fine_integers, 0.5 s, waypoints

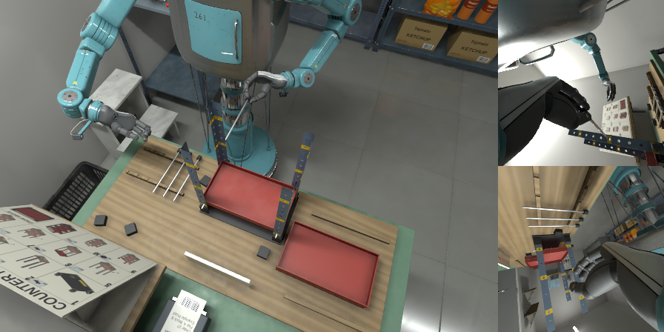R 536 -50 1068, 34 93 14, -71 35 -62, 16, tips 15 31 124, 24 62 125, 7 62 125. L 247 180 1035, 97 -19 -14, 7 81 -58, 5, tips 17 -38 124, 24 -56 125, 5 -59 125. Base. Camera 895 455 1785, -46 -20 -86, -39 92 -1
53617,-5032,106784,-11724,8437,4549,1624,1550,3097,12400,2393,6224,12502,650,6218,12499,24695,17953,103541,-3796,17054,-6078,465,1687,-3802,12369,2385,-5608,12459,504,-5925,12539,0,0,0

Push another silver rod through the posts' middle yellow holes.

53609,-5035,106786,-11723,8435,4550,1653,1558,3109,12398,2394,6144,12503,674,6235,12492,26006,17855,103491,-3696,16994,-6155,0,1815,-5916,11488,2169,-4643,12065,559,-4786,11952,-6,9,0
